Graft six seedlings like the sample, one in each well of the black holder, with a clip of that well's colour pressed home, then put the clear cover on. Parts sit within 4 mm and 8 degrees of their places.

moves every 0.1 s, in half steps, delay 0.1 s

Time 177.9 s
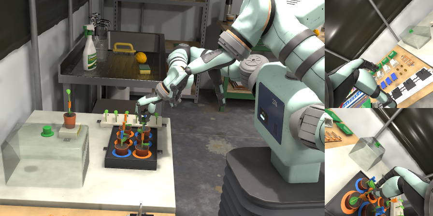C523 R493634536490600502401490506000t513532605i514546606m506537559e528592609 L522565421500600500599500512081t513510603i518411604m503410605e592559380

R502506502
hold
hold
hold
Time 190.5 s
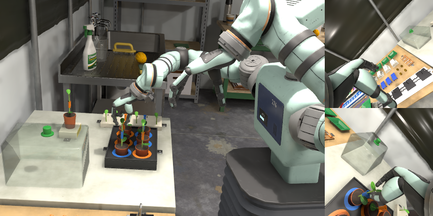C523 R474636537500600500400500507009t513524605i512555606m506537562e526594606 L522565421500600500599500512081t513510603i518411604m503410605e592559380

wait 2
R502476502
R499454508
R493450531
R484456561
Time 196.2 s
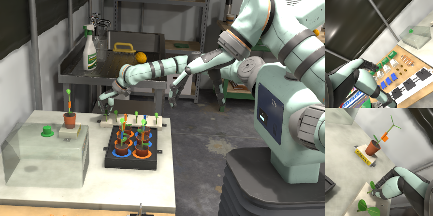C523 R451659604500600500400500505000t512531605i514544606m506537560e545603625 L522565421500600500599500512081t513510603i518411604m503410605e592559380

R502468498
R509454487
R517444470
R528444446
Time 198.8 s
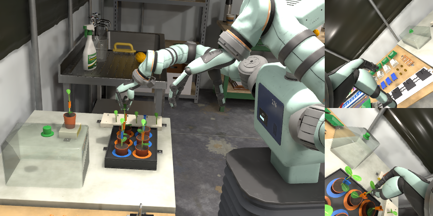C523 R475630554500600500400500506000t513531605i514544606m506537560e535591618 L522565421500600500599500512081t513510603i518411604m503410605e592559380

hold
hold
R502504502501500506500
R502512504503500510500
R502514502
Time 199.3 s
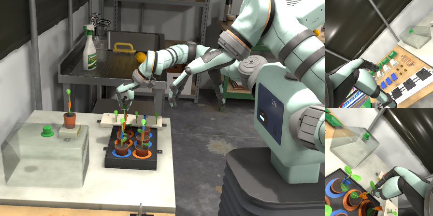C523 R474630554498600501400498506000t513531605i514544606m506537560e536592618 L522565421500600500599500512081t513510603i518411604m503410605e592559380

R502516502
R502516500
R502516500
hold
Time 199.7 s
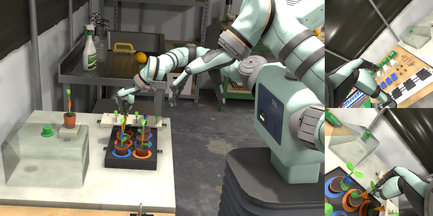C523 R474634555496600501400496506000t513531605i514544606m506537560e536594619 L522565421500600500599500512081t513510603i518411604m503410605e592559380

hold
hold
hold
R502498500t500502499i500499499
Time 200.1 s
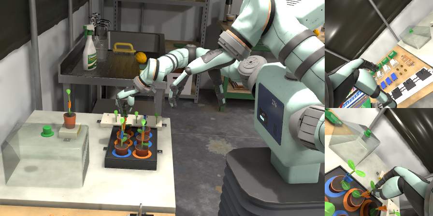C523 R474636555496600501400496506000t513531605i514544606m506537560e536595619 L522565421500600500599500512081t513510603i518411604m503410605e592559380

Rt499500500i500499500
Rt500499500i500501500
Rt500498500i500502500
Rt501497500i500502500
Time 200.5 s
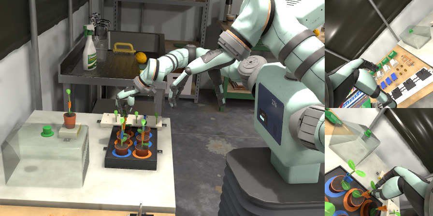C523 R474636555496600501400496506000t512531605i514545606m506537560e536595619 L522565421500600500599500512081t513510603i518411604m503410605e592559380

Rt500497500i499503500
Rt500493500i499509500m500500501
Rt500496500m500500502
Ri499506500
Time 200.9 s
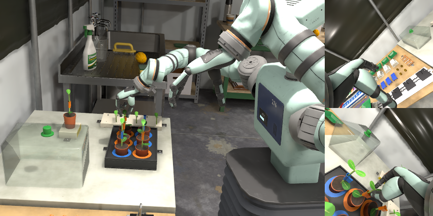C523 R474636555496600501400496506006t512526605i513551606m506537560e536595619 L522565421500600500599500512081t513510603i518411604m503410605e592559380

hold
hold
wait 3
R504474502
R505454509
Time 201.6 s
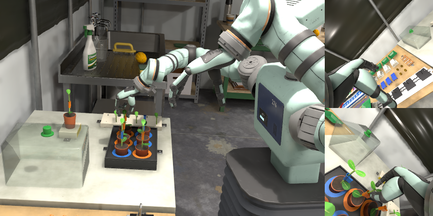C523 R474635555496600501400496506009t513524605i513554606m506537562e536595619 L522565421500600500599500512081t513510603i518411604m503410605e592559380

R508456537
R513468570500498498500
R517496588498494498500
R519524594498494498500e572476547
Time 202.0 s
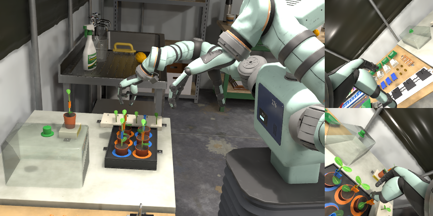C523 R476628565496600501400496505009t513524605i513554606m506537562e542589624 L522565421500600500599500512081t513510603i518411604m503410605e592559380

R519538594500494498500
R519542592500494498500
R519542590500494496500
R517540588500494496500
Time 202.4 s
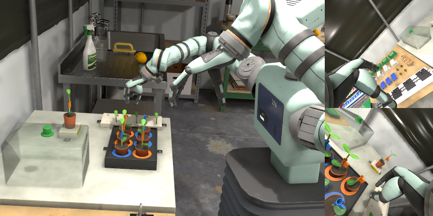C523 R480637586498600500400498500009t513524605i513554606m506537562e559583634 L522565421500600500599500512081t513510603i518411604m503410605e592559380

R516540580498496498500
R515540568498496500500
R511534547
R508526525
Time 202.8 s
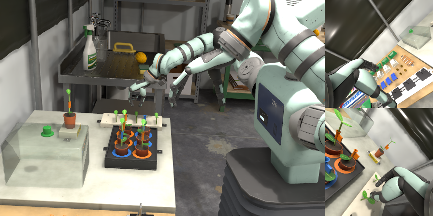C523 R483646602500600499400499496009t513524605i512554606m506537562e569578637 L522565421500600500599500512081t513510603i518411604m503410605e592559380

R503514508
hold
R502496498
hold
hold
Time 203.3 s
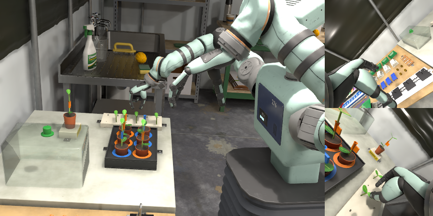C523 R484649604500600500400500496009t513524605i512554606m506537562e569579637 L522565421500600500599500512081t513510603i518411604m503410605e592559380

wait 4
R502496498
hold
hold
R500512500
R500528502
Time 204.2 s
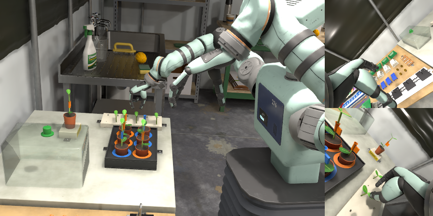C523 R484649604500600500400500496009t513524605i513554606m506537562e569579637 L522565421500600500599500512081t513510603i518411604m503410605e592559380

R500532500
R502528500502500498500
R502524500
R502518500
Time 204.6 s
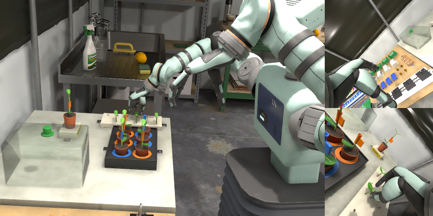C523 R483656604500600500400500496009t513524605i512554606m506537562e567583637 L522565421500600500599500512081t513510603i518411604m503410605e592559380

R502510500
hold
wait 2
Rt500507500i501493500
hold
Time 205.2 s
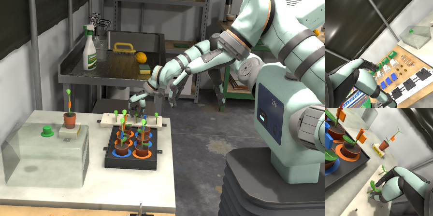C523 R483659605500600500400500496009t513524605i513554606m506537562e567585637 L522565421500600500599500512081t513510603i518411604m503410605e592559380

Rt500507500i501493500
Rt500506499i501493499
Rt500506499i501494499
Rt500502499i500497499
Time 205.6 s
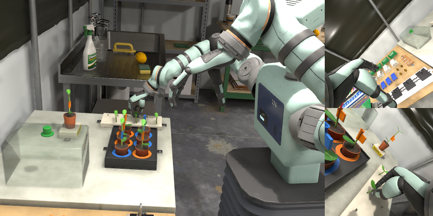C523 R483659605500600500400500496000t513532605i514547606m506537562e567585637 L522565421500600500599500512081t513510603i518411604m503410605e592559380

Rt500503499i500497499m500500499
Rm500500498
Rt501503499
hold
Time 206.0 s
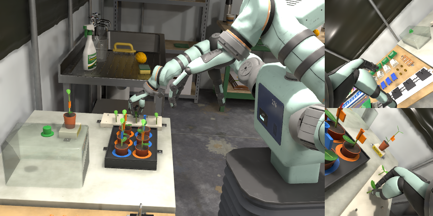C523 R483659605500600500400500496000t512532605i514546606m506537561e567585637 L522565421500600500599500512081t513510603i518411604m503410605e592559380

hold
R502482498
R502462498
R504442496
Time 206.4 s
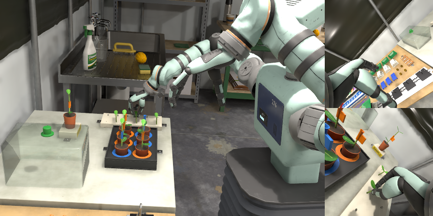C523 R483658605500600500400500496000t513532604i514546606m506537560e567584637 L522565421500600500599500512081t513510603i518411604m503410605e592559380

R505426490
R507414473
R511412451
R515426431498504500500
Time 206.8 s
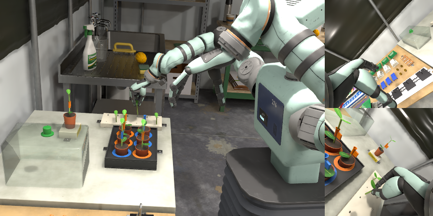C523 R484643602500600500400500496000t513532604i514546606m506537560e570577637 L522565421500600500599500512081t513510603i518411604m503410605e592559380

R517442415498508500500
R518458405500508500500
R520468402500506500500
R520474400500506500500e430528475
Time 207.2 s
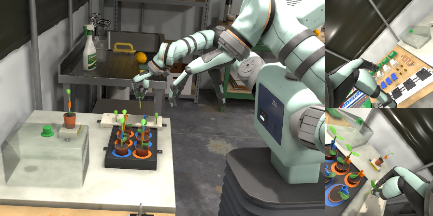C523 R487630584500600500400500501000t513532604i514546606m506537560e564578635 L522565421500600500599500512081t513510603i518411604m503410605e592559380

R520478400500506500500
R520488405500506500500
R518500417
R511512447498502500500
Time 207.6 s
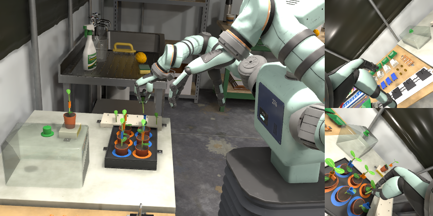C523 R491626562500600500400500506000t513532604i514546606m506537560e548584628 L522565421500600500599500512081t513510603i518411604m503410605e592559380

R506522477
R505516494500500500500
hold
hold
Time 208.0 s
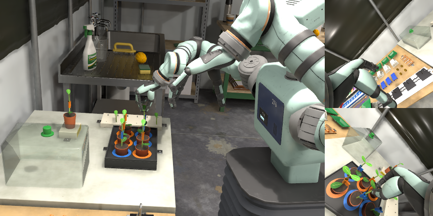C523 R492630554500600500400500506000t513532604i514546606m506537560e542587624 L522565421500600500599500512081t513510603i518411604m503410605e592559380

hold
hold
hold
hold
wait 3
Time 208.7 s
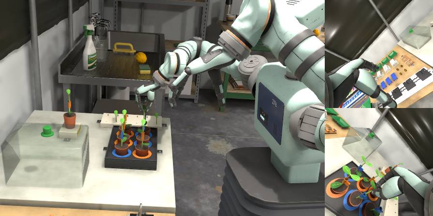C523 R492630554500600500400500506000t513532604i514546606m506537560e542587624 L522565421500600500599500512081t513510603i518411604m503410605e592559380

R504498502
hold
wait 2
R504500500503500506500
R506504501505500513500
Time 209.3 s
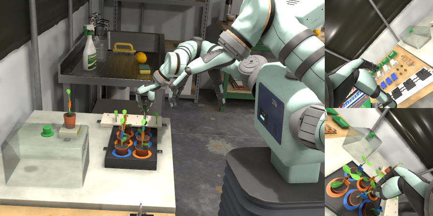C523 R493630554500600500400500506000t513532604i514546606m506537560e542587624 L522565421500600500599500512081t513510603i518411604m503410605e592559380

R504506500505500513500
R504508502505500511500
R504512502
R504514500500500502500
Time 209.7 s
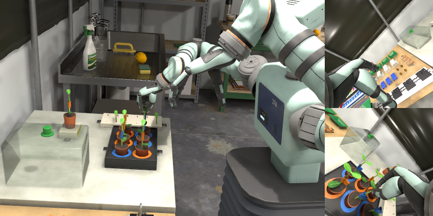C523 R493632555491600504401491506000t513532604i514546606m506537560e542589624 L522565421500600500599500512081t513510603i518411604m503410605e592559380

R502514500
R502514502
R502508502
hold
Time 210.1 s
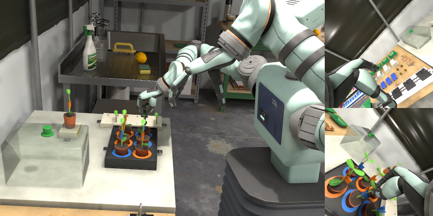C523 R493635555491599504401490506000t513532604i514546606m506537560e542591624 L522565421500600500599500512081t513510603i518411604m503410605e592559380

hold
Rt500502499m500500499
Rt500501500i500499500
Rt500499500i500501500m500500501
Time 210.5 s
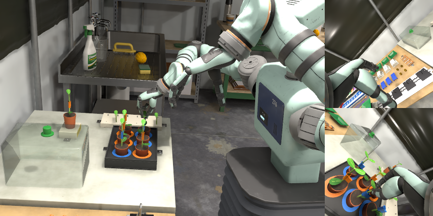C523 R493636555491599504401490506000t513532604i513546606m506537559e542592624 L522565421500600500599500512081t513510603i518411604m503410605e592559380

Rt500499500i500502500m500500501
Rt500498500i500502500
Rt500497500i499503500
Rt500494500i499506500
Ri499506500m500500501
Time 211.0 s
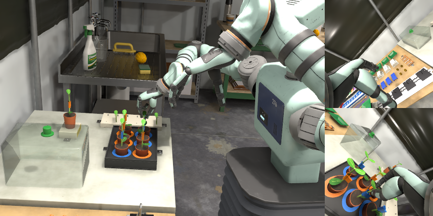C523 R493636555491599504401490506001t513530604i513549606m506537560e542592624 L522565421500600500599500512081t513510603i518411604m503410605e592559380

Rt500496500
hold
Rm500500501
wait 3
R502476500
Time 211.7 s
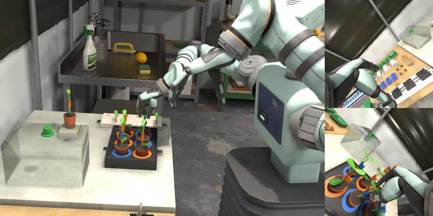C523 R493636555491599504401490506008t513525604i513554606m506537562e542592624 L522565421500600500599500512081t513510603i518411604m503410605e592559380

R497456506
R485452529
R471460553500498498500
R459488570498492496500
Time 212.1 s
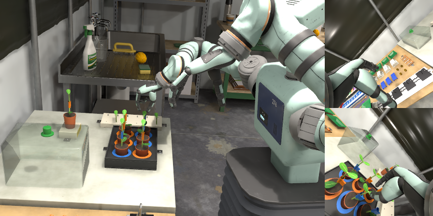C523 R491629557491599504401490506008t513525604i513554606m506537562e544587625 L522565421500600500599500512081t513510603i518411604m503410605e592559380

R454516578496488496500
R452528580498490496500
R452532578500492496500
R454534578500492498500
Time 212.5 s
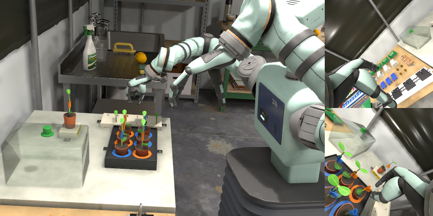C523 R481631574495600502400495499008t513525604i513554606m506537562e554585632 L522565421500600500599500512081t513510603i518411604m503410605e592559380

R454536576498492498500
R454536576498490496500
R456536576498490496500
R461536568500492496500
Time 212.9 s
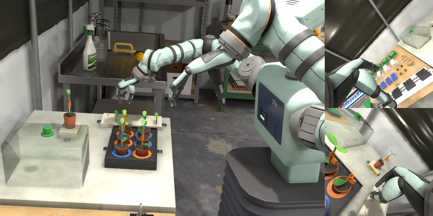C523 R470639591498600500400498493008t513525604i513554606m506537562e557587633 L522565421500600500599500512081t513510603i518411604m503410605e592559380

R466534555500494498500
R478530536
R490522519
R497510506
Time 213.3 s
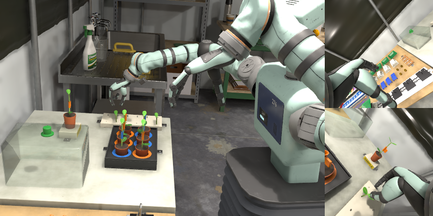C523 R463647603500600499401500488008t513525604i513554606m506537562e555592632 L522565421500600500599500512081t513510603i518411604m503410605e592559380

hold
hold
hold
hold
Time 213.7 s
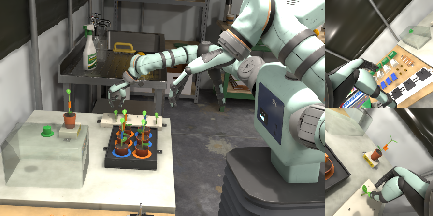C523 R462649604500600500401500488008t513525604i513554606m506537562e554593632 L522565421500600500599500512081t513510603i518411604m503410605e592559380

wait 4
R502496498
hold
hold
hold
R502512500
R502528500
R500532500
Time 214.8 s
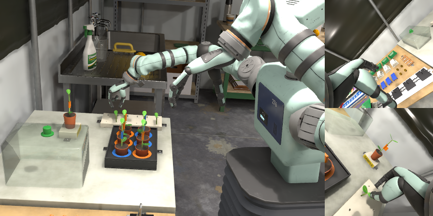C523 R462649604500600500401500488008t513525604i513554606m506537562e554594632 L522565421500600500599500512081t513510603i518411604m503410605e592559380

R500528500
R502524500
R502518500
R502510500
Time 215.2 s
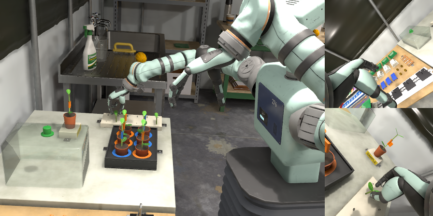C523 R462657604500600500401500488008t513525604i513554606m506537562e553598631 L522565421500600500599500512081t513510603i518411604m503410605e592559380

hold
hold
hold
Rt500505500i501493500
hold
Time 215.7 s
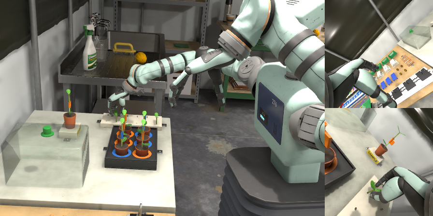C523 R462659604500600500401500488008t513525604i513554606m506537562e553598631 L522565421500600500599500512081t513510603i518411604m503410605e592559380

Rt500505500i501492499
Rt500505500i501492499
Rt500504500
Ri500497500
